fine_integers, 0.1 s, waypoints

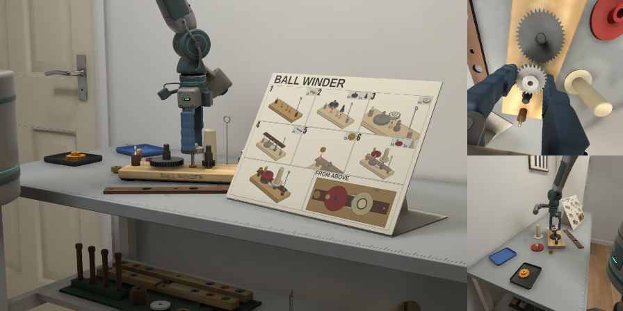R 531 -289 80, 5 1 -100, 94 33 5, 49. Base. Camera -915 -1293 367, 84 52 -18, 52 -85 -1
53126,-28922,7991,18026,25285,644,4899,0,0,0

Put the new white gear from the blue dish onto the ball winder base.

53126,-28922,7191,17878,25334,832,3973,53,92,0
